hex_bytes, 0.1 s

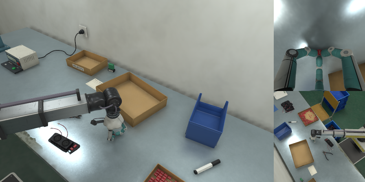R -86 791 632, 0 100 1, 28 -1 96, 11, tips 0 -14 133, 12 7 133, -12 7 133. Camera 1546, 2 62 78, 100 -3 0

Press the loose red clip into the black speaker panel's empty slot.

800800800800800800F7D80080080081180180180F7F7800
